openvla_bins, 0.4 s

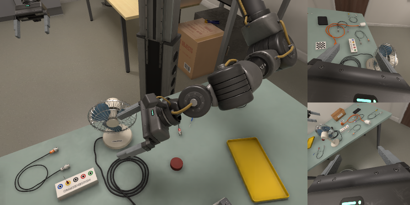R -498 -287 848, 14 97 -19, -99 15 0, 110. L -81 81 539, -85 42 32, -11 -73 67, 110. Base. Camera 1435, 1 -70 -71

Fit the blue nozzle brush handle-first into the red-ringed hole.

128 128 128 128 128 128 255 128 128 128 128 128 128 255 196 121 87
